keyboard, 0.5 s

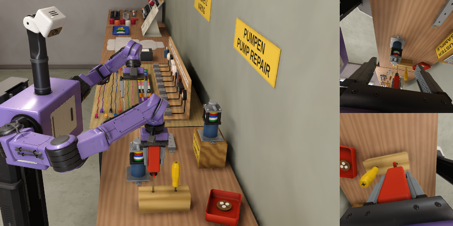R -32 732 1153, 0 100 -1, -99 0 -11, 46. L -137 653 1568, 7 83 -56, 99 0 11, 93. Base. Camera 938, 1 43 90, 100 -4 0

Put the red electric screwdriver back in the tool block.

R> f39 x10
